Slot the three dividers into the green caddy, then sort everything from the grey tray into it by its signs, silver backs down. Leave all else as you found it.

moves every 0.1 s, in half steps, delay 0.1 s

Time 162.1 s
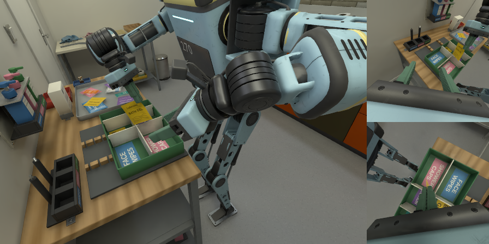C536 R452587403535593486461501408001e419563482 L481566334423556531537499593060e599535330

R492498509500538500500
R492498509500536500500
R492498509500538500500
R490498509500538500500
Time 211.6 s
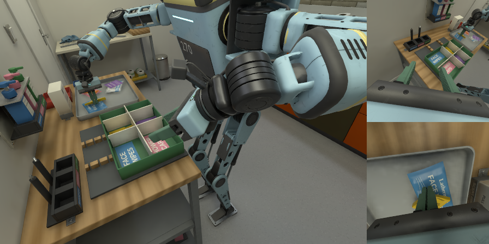C536 R371624477499600500416499446002e413540533 L481566335423556531537499593060e599535330

R493424512
R492418514
R498416505496502498500
R504416495493506495500
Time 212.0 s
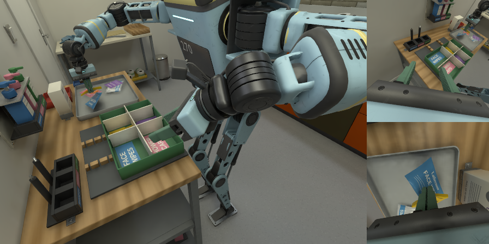C536 R369607479500600499416499446002e415532538 L481566335423556531537499593060e599535330

R521428472486512492500
R537446451479518489500
R547460438475522487500e502492505
R550470430475522487500e501492503
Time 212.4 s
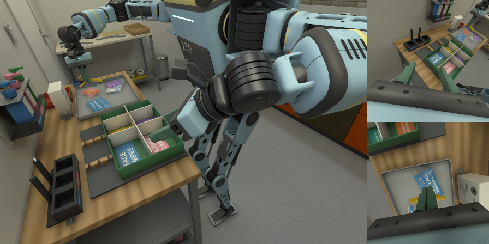C536 R375593472505599486410499456002e416527541 L481567335423556531537499593060e599535330

R555474424477524488500
R560478417480528491500
R561482415485528495500
R560486417489528495500
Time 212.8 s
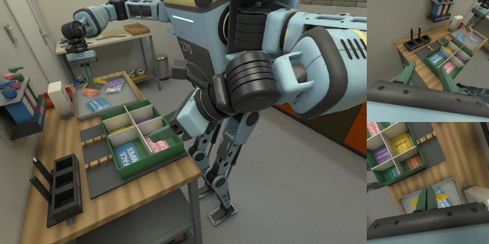C536 R388587454508595469403499474002e416526541 L481566335423556531537499593060e599535330

R561490415493528497500e488484462
R560494417496530498500e487478451
R559498419498530499500e486478442
R558500423497528501500
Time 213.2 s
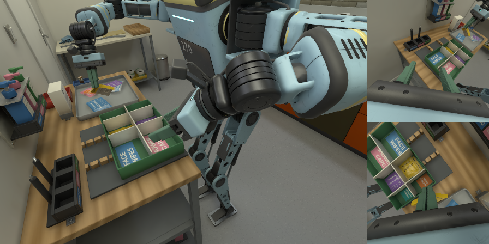C536 R401585435502593463400500496002e413523532 L481566335423556531537499593060e599535330

R557502425497526501500
R554502427496526500500
R550502430493526501500
R546502435492524503500e498490434
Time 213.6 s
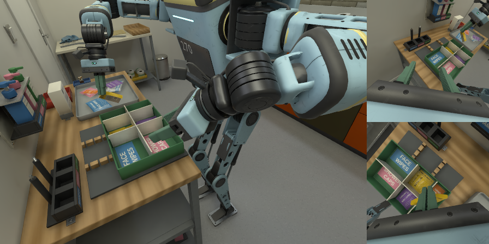C536 R413586418493592461401500516002e411520517 L481567334423556531537499593060e599535330

R538504447493520501500e501492444
R528502462494514499500e502496460
R513500480496508500500
hold
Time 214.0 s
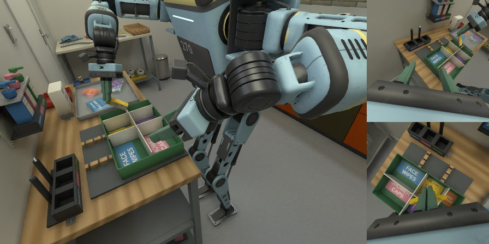C536 R421586408487590458404500528002e411519504 L481566334423556531537499593060e599535330

hold
hold
hold
hold
